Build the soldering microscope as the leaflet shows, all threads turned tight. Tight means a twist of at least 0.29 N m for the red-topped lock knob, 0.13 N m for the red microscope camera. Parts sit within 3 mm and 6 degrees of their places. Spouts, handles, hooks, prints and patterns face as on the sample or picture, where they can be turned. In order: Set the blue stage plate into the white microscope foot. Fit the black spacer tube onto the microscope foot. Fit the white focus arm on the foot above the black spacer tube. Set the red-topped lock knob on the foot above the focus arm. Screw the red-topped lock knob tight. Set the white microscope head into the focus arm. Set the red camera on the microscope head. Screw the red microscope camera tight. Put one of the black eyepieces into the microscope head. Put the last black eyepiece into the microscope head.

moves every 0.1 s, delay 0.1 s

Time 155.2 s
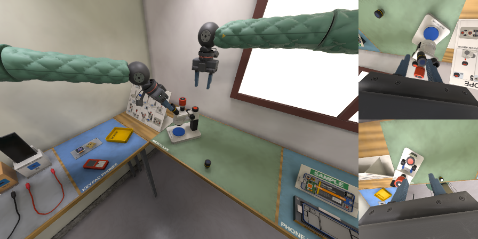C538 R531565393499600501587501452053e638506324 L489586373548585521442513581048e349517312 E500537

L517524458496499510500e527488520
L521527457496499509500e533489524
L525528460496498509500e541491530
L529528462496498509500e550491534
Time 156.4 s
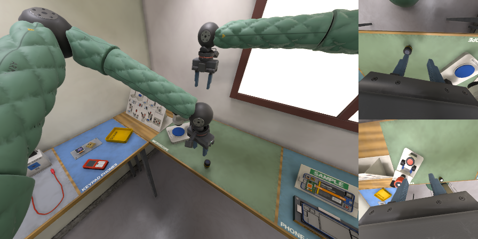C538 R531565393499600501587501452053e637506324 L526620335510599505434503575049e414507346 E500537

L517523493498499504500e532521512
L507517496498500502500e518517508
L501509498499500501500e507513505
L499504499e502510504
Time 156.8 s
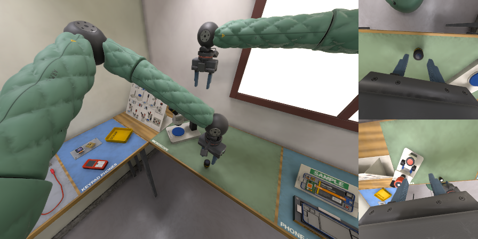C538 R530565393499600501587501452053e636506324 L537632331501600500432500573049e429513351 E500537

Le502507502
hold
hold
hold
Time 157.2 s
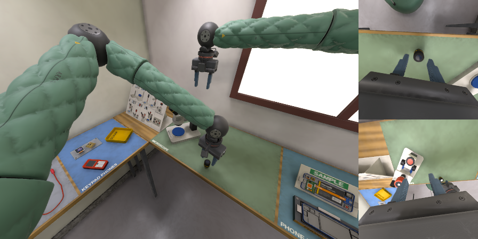C538 R530565393499600501587501452053e637506324 L537633331500600500432500573049e431514351 E500537

hold
hold
hold
hold
L498499499
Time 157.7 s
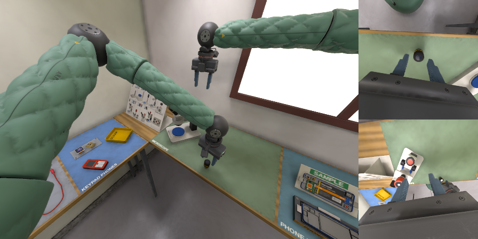C538 R530565393499600501587501452053e637506324 L537633331500600500432500573049e431514351 E500537

hold
hold
L499499499
L499501499
L498504499
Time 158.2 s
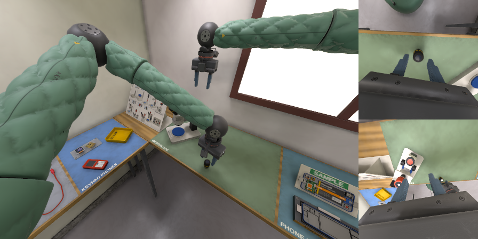C538 R530565393499600501587501452053e637506324 L537634331500600500432500573049e430514351 E500537

L498509499
L498513499
L499514499
L500511499
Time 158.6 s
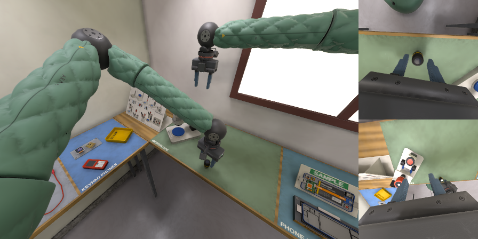C538 R530565393499600501587501452053e637506324 L536638331500600500432500573049e431516352 E500537

L499507499
L499503499
hold
hold
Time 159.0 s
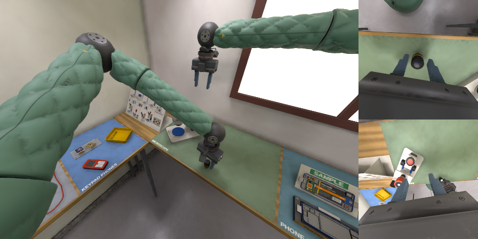C538 R530565393499600501587501452053e637506324 L536642331500600500432500573049e432519353 E500537

L499499499500500500475
hold
hold
hold
hold
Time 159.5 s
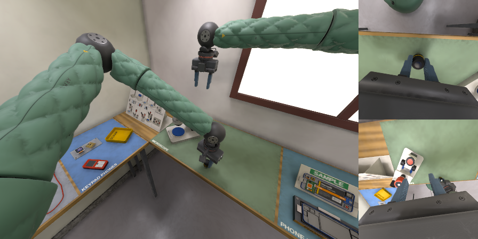C538 R530565393499600501587501452053e637506324 L536642331500600500432500573028e432519353 E500537

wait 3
L499496498
L499493498
L500486499
L500478500501500499500e492490497
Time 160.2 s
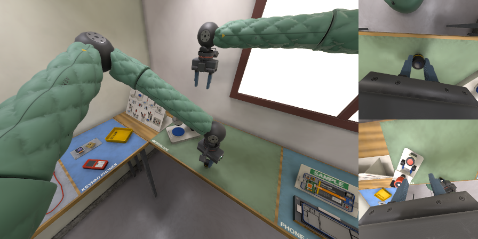C538 R530565393499600501587501452053e637506324 L536640331500600500432500573028e432519353 E500537

L500466500502500497500e488483493
L500456500502501496500e481480491
L498449501502501495500e475479489
L496447504503501495500e471480488
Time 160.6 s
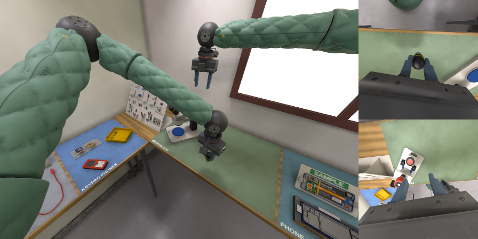C538 R530565393499600501587501452053e637506324 L537624332505600502433501574028e427510349 E500537

L492446508503501494500e465483486
L489446512503501494500e460486485
L485447517503502493500e456489484
L481451521503502493500e454495484
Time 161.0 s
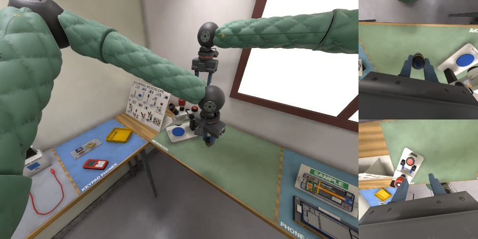C538 R530565393499600501587501452053e637506324 L533601336514599507434504575028e412499342 E500537

L476456526503501494500e452501484
L473461530503501494500e452507484
L471466532503501494500e453511485
L469471533503501494500e456515486
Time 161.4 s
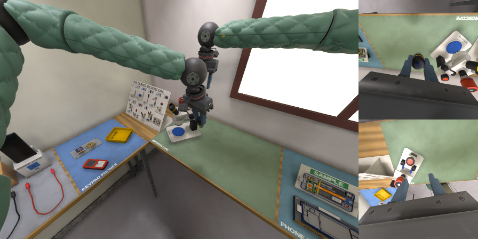C538 R530564393499600501587501452053e637506324 L523583349523597511436507577028e391497333 E500537

L469477532503501494500e459517487
L470481531502501495500e465518489
L471483530502501496500e470519491
L474486528502501496500e475518492
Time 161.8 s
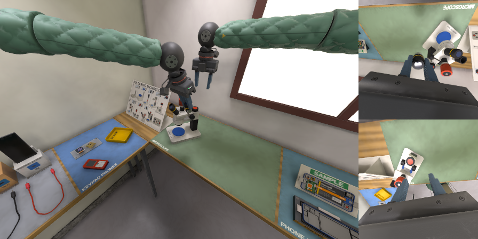C538 R531565393499600501587501452053e638506324 L511575361531594513438509578028e373502326 E500537

L476487526502501496500e478517493
L477489524502501496500e481517494
L475491526503501496500e481518494
L473493528503501495500e480522494
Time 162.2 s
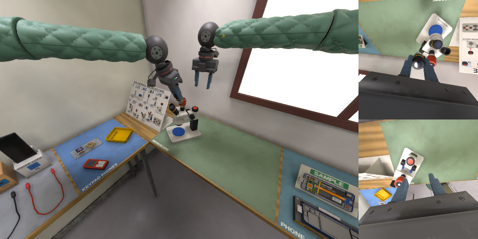C538 R531565393499600501587501452053e638506324 L499569374537591516440511580028e362508321 E500537

L472497531503501493500e479526494
L472504531503501492500e480529495
L474515528503501493500e482532497
L480524522502501494500e487531500
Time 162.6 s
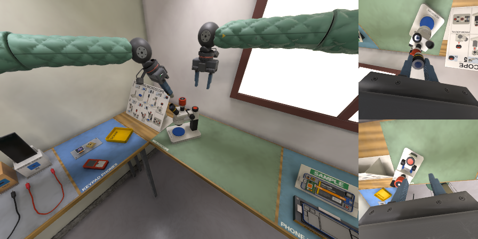C538 R531565393499600501587501452053e638506324 L487570388547586519443513581028e352517316 E500537

L489528513502501495500e492526502
L496526506502501496500
L501519501
L503512499501500499500
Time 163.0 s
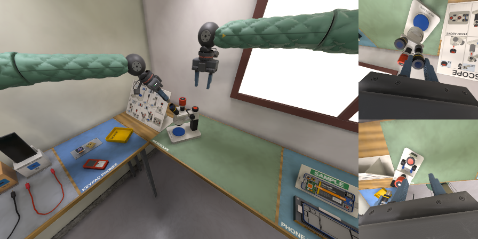C538 R531565393499600501587501452053e638506324 L482582394553582520445515582028e347528314 E500537

L503506499
L502502500
hold
hold
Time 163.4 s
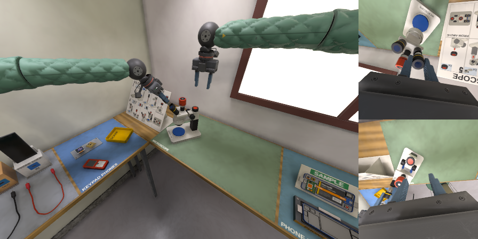C538 R531564393499600501587501452053e638506324 L483585394553582521445515582028e347530315 E500537

hold
L501498498
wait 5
L503498499
hold
hold
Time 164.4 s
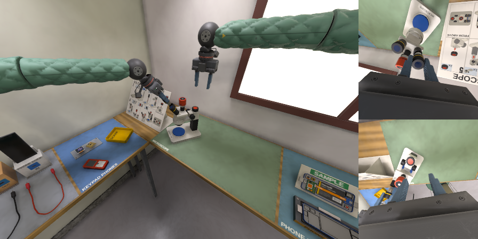C538 R531565393499600501587501452053e638506324 L483585394553582521445515582028e347530316 E500537

hold
L501499498
L502500498
L503501499
L503501500
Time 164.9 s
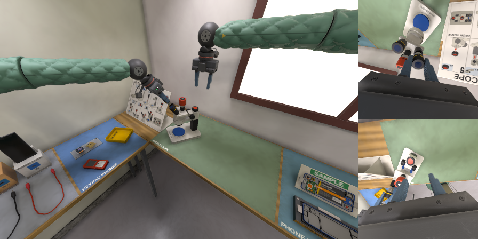C538 R531565393499600501587501452053e638506324 L484585394553582521445515582028e347530316 E500537

L504502500
L504503500500500499500
L504503500
L503503499
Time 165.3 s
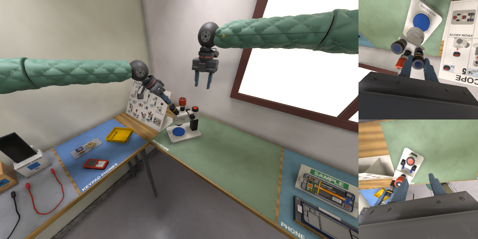C538 R531565393499600501587501452053e638506324 L485587394554582521445515582028e348531317 E500537

L504503499
L504503500
L504502500
L504502500500502500500e506503507
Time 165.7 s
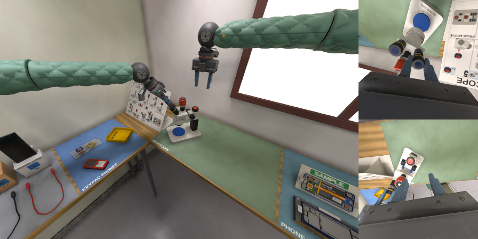C538 R531565393499600501587501452053e638506324 L486589395554582521445515582028e349532318 E500537

L503502501500504500500
L503502501500504500500
L503503501500503500500
L504503501501502500500
